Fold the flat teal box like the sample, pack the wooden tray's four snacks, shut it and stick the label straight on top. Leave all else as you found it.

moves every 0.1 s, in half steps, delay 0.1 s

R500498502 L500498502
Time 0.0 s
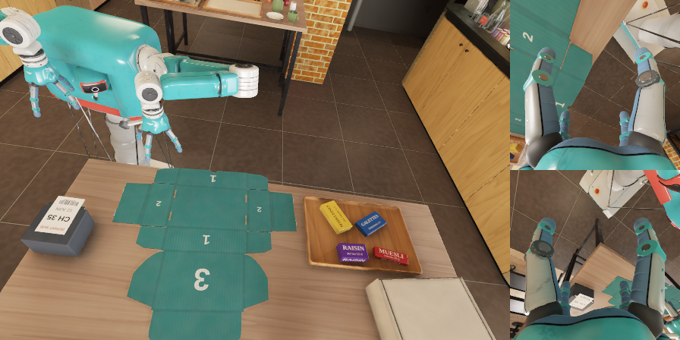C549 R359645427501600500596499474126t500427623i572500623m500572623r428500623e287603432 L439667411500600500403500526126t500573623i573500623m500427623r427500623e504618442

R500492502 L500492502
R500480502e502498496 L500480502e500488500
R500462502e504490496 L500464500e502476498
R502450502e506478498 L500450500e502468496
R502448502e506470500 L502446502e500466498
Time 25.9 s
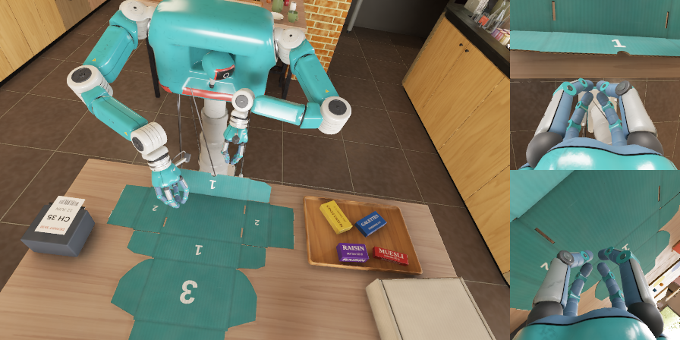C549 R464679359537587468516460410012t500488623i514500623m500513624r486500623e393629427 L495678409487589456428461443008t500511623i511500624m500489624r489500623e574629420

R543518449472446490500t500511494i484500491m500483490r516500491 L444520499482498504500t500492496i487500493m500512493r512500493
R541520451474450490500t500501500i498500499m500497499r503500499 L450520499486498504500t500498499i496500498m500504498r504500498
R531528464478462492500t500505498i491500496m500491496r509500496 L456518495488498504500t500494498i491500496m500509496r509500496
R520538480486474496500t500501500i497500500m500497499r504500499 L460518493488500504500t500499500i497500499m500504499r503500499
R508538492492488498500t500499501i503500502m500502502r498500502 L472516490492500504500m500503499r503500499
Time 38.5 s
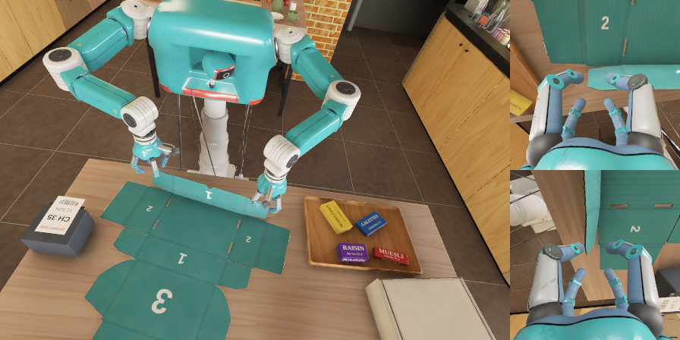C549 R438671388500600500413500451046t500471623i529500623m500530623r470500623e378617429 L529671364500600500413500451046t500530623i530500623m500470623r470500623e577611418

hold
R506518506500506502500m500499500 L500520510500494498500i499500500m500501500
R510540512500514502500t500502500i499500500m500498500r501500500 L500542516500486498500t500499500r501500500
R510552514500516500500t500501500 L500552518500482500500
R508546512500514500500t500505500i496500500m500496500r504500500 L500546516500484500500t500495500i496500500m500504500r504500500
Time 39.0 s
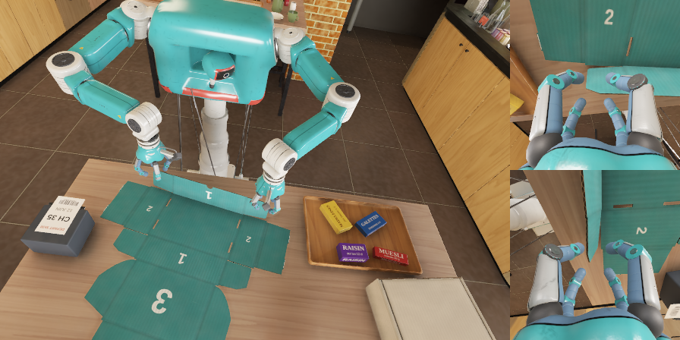C549 R440679390500600500409500458044t500472623i529500623m500529623r471500623e379622429 L529679366500600500417500444045t500529623i529500623m500471623r471500623e578615419

R504526506500504500500t500506500i495500500m500495500r505500500 L498528510500496500500t500495500i495500500m500505500r505500500
R500506500500494500500i495500500m500495500r505500500 L498506500500508500500t500495500i495500500r505500500
R498496498t500506500i495500500m500494500r505500500 Lt500495500i495500500m500505500r505500500
R498496500498496500500t500506500i495500500m500494500r505500500 Lt500495500i495500500m500505500r505500500
Rt500506500i495500500m500494500r505500500 Lt500495500i495500500m500505500r505500500
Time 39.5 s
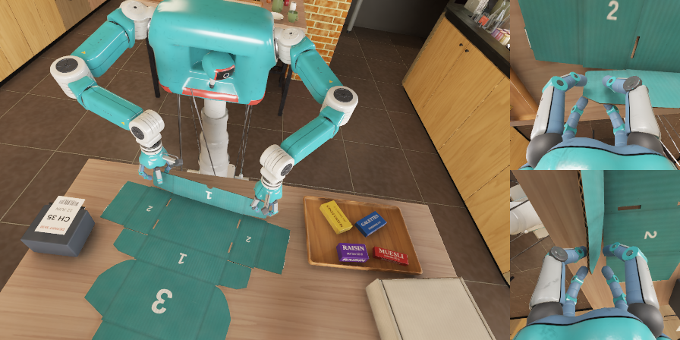C549 R440683390500600500409500458031t500479623i523500623m500523623r476500623e380624429 L529682367500600500417501444033t500523623i524500623m500476623r476500623e578617419

R500498502500500500500t500506500i495500500m500494500r505500500 Lt500495500i495500500m500505500r505500500
Rt500506500i495500500m500494500r505500500 Lt500495500i495500500m500505500r505500500
Rt500506500i495500500m500494500r505500500 Lt500495500i495500500m500505500r505500500
Rt500506500i495500500m500494500r506500500 Lt500495500i495500500m500505500r505500500
Rt500506500i495500500m500494500r506500500 Lt500495500i494500500m500505500r505500500
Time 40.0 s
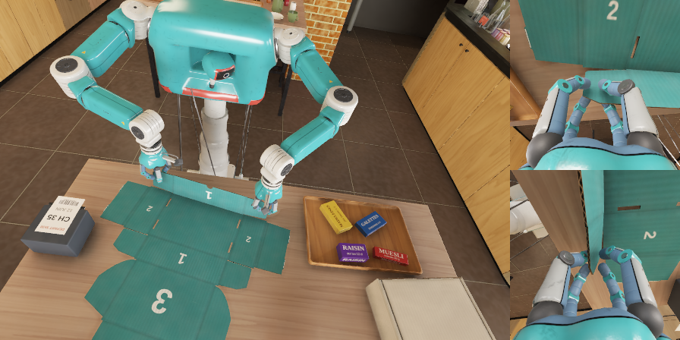C549 R440683390500600500410500457013t500488624i516500623m500514624r484500623e380624430 L529682367500600500417501444017t500514623i516500623m500484623r484500623e578617419

Rt500506500i495500500m500494500r506500500 Lt500495500i494500500m500505500r506500500
Rt500506500i495500500m500494500r506500500 Lt500495500i494500500m500506500r506500500
Rt500501499i494500500m500498499r506500500 Lt500495500i494500500m500506500r506500500
Ri494500499r506500499 Lt500494500i494500500m500506500r506500500
Rt500504498i497500499m500495498r503500499 Lt500500499i494500499m500501499r501500499
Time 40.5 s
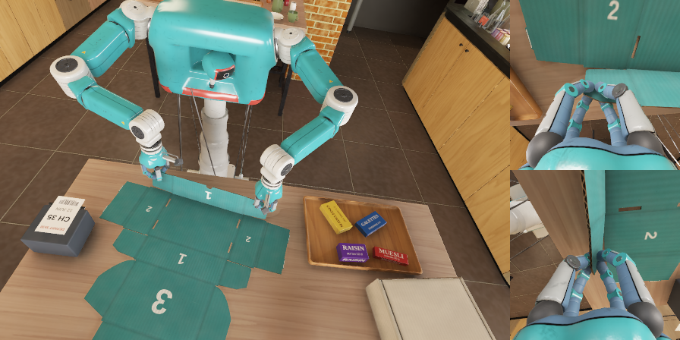C549 R440683390500600500410500457006t500491625i511500624m500511625r490500624e380624430 L529682367500600500417501444007t500509624i510500624m500489624r489500624e578617419

Rt500511495i491500494m500488494r509500494 Lt500495497i494500496m500507496r508500496
Rt500516493i484500490m500481490r516500490 Lt500490494i487500492m500515491r515500491 B499500500
Rt500518490i479500486m500477486r520500486 Lt500485491i481500487m500521487r522500486 B493500500
Li481500487m500521487 B486500500
Rt500516490m500479487 Li481500487 B485500500
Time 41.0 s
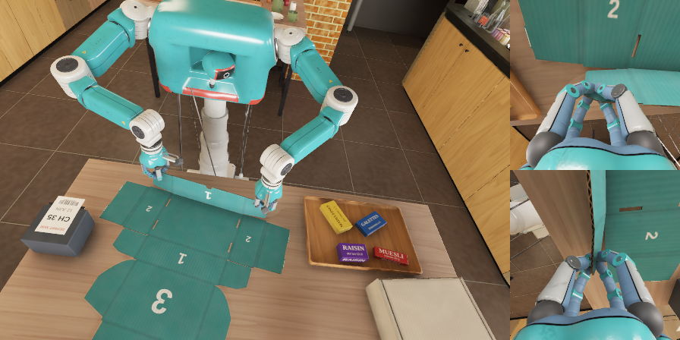C549 R440683391500600500409500458002t500493624i511500624m500509624r492500623e380624431 L529683368500600501417501444003t500507623i508500623m500491623r491500623e578617420

Lr519500488 B491500500
Rr518500488 Lm500519488
L500502494500500500500
hold
hold
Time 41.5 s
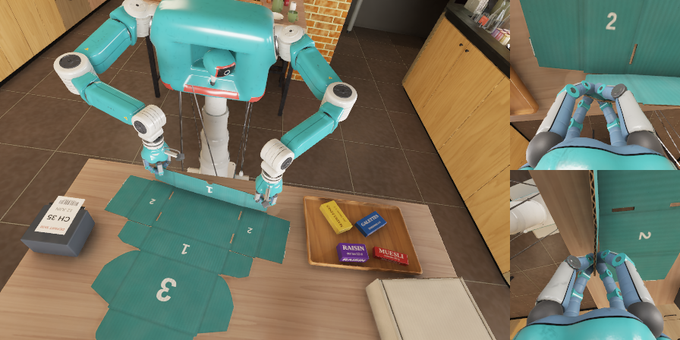C549 R441682395500600500410500457001t500494624i509500623m500508624r492500622e380623435 L529682372500600500417500444002t500507623i507500623m500492623r492500623e578616424

hold
hold
hold
R492498516500496500500i482500489m500481488r517500490 L492498526500498500500t500487492i483500489m500517489r518500489
R482498530500492500500t500514492i483500490m500482489r516499491 L487498550500496500500t500488493i484500490m500516490r516500490
R479496538500490500500t500513492i484499490m500483490r515499491 L483496562500496500500t500489494i485500491m500515491r515500491
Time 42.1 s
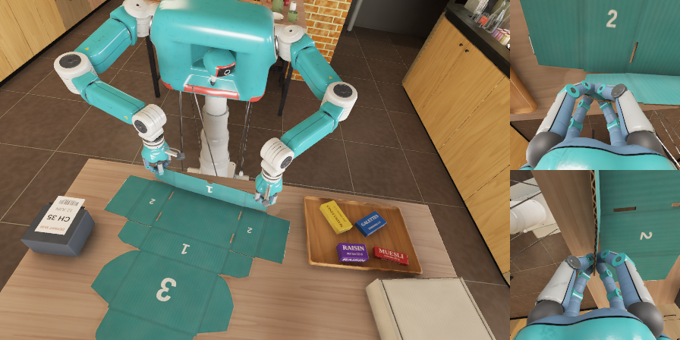C549 R440682396500600500410500456001t500494624i510500623m500508624r492500623e379624435 L529682374500600500417500444002t500507623i507500623m500491623r492500623e580617425

R479496540500490500500i485499491m500484491r514499492 L481496562500496500500r514501492
R481496536500490500500t500513493i485499491m500485491r514499492 L481496560502496500500t500490494i486501492m500514492
R481496534502490500500t500512493i486499491r513499492 L483496560502494500500r513501492
R483496536502488498500i486499492m500485492r513499492 L483496560i487501492m500513492r513501492
R483496538500488498500i486499492r513499493 L481496560500496500500i487501492
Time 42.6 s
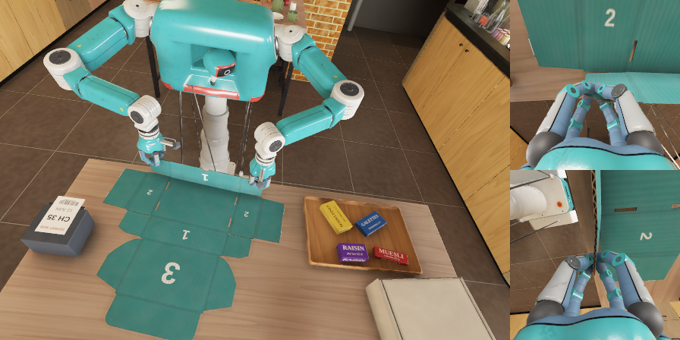C549 R434682405499600500414499448002t500493624i510500623m500508624r492500623e370624439 L524682390501600500420500440003t500507623i508500623m500491623r492500623e585616428

R483496538500490500500i486499492m500486492r513499493 L481496560500496500500i487501492
R483496536500490500500i486499492r513499493 L481496560500496500500m500513493r513501493
R483496536500490500500i486499492r513499492 L481498560502494502500i487501492r513501493
R481496536500490498500 L481498560
R481496536500488498500 L481496560500496500500
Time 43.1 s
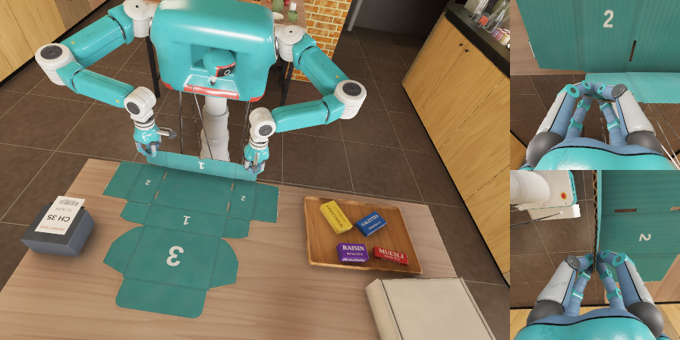C549 R429682415499600500420499440002t500493624i510500623m500508624r492500623e363623444 L519682405500600500423500436003t500507623i508500623m500491623r492500623e587617429

R484496532500490500500i486499492r512499493 L483496556500496500500
R490496520500494500500 L489498534
R498498508i486499492r512499493 L496498512
Ri486499492r512499493
Ri486499492r512499493
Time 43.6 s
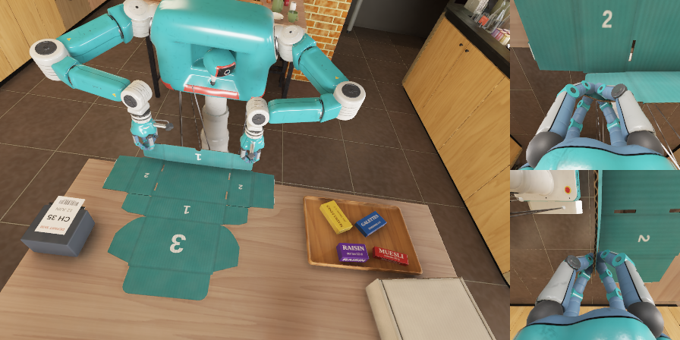C549 R425682422500600499424499435002t500493624i510500623m500508624r492500623e358623448 L516682416500600500425500434003t500507623i507500623m500491623r492500623e587618430

Ri486499492r512499493 L500496502500500500500i488501493r512501493
R502496500500498500500i486499492r512499493 L498496500500502500500
R502494494500484500500i486499492r512499493 L498494494500516500500
R502492486500468500500i486498492r512498493 L496494486500532500500
R506490476502448500500i486498492r512498493 L492490476500552500500
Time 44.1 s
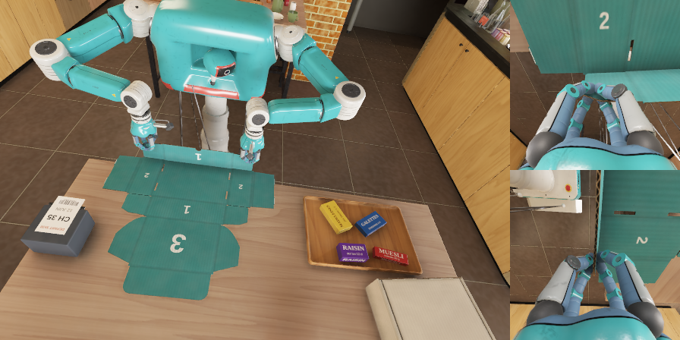C549 R425682420499600499432499427002t500493624i510500623m500508624r492500623e358622447 L516682414501600500418500443003t500507623i508500623m500491623r492500623e587618429

R509488466502432498500i486498492r512498493e518480482 L486488468498568502500
R517486462500418498500i487498492r512498493 L477488466498582502500
R525486462500410498500i487498492r512498493 L469486466498590502500
R531488466500406498500i487498492r512498493 L464488471500594500500i487501492r513501492
R536488469500404498500i487498492r512498493 L460490475500594500500i487501492m500512493r513501492
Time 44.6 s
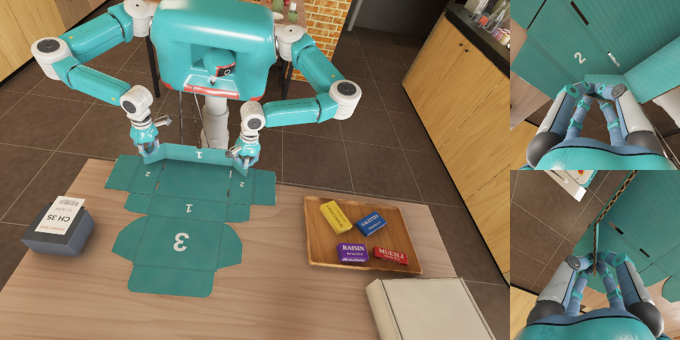C549 R429679411500600500500500400002t500493624i509500623m500508624r492500623e365618442 L510679406501600500401501515002t500507623i508500623m500492623r491500623e580615425

R542490475500404498500i487498492r512498493 L456492483498596502500i487501493r513501493
R546492483500406500500i487498492r512498493 L454492491498594502500i487501493r513501493
R548496491500408500500i487498492r512498493 L452494499500592502500i487501493r513501493
R546498499500408498500i487498492r512498493e540494479 L452498505500592500500i487501492m500511494r513501493
R546498507500406498500i487498492r512498493e538492481 L454500513498594502500i487501492r513501493
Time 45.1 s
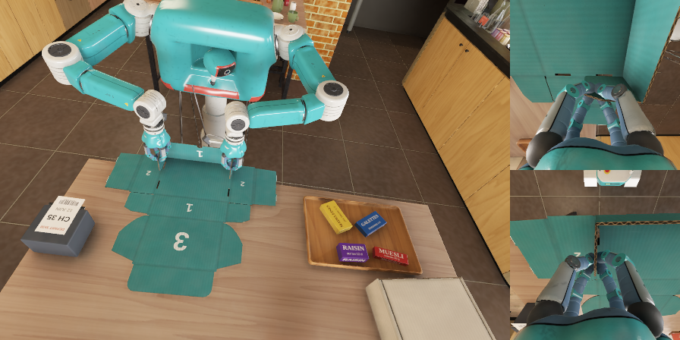C549 R441678406500600500577500437002t500493624i509500623m500508624r492500623e375617436 L498678403501600500449500586002t500507623i508500623m500492623r491500623e568614420

R544500513500408500500i487498492r512498493e538498483 L458500521498592502500i487502492r513502493
R542502519500412500500i487498492r512498493e532500488 L462502527498588502500i487502492r513502493
R538504523502416500500i487498492r511498493e528500490 L466504529500584500500i487502492r513502493
R534504523502422498500i487498492r511498493e524500492 L470504528500576500500i487502492r513502493
R530504524500432498500i487498493r511498494 L474504528500568502500i487502492r513502492
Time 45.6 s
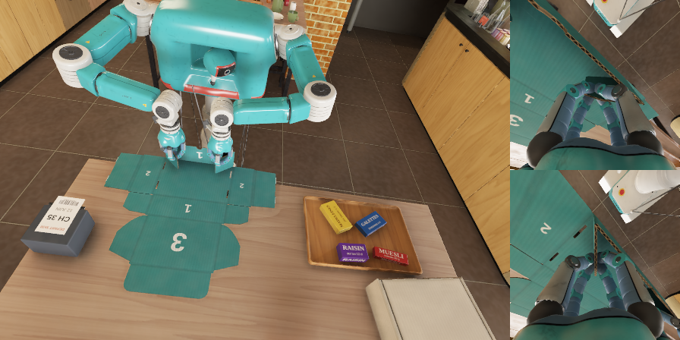C549 R451680411499600500600501505002t500493624i509500623m500508624r492500622e382616433 L489680409501600500520500598002t500507623i508500623m500492623r491500623e561614419

R526502522500446498500i487498492r511498494 L476502526500554502500i487502492r514502492
R524502522500458498500i486498491r512498494 L478500524500540502500i486502492m500510495r514502492
R524500516498470496500i486500491m500484491r513500493 L478498518500528504500t500490495m500513493r515500492
R522498512498480494500 L480496512500520506500
R520498508500488494500 L480496508500512506500
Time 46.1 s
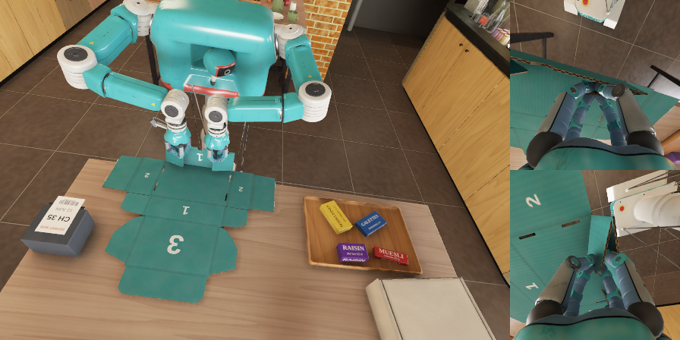C549 R454681415497600500589502545001t500495623i512500625m500509625r492500623e386616432 L487681414503600499557499582005t500510624i509500624m500491623r492500623e557614418

R518498506500492494500 L482496506500506506500
R518496506 L482496506
L484494506502502506500
L484494504
hold
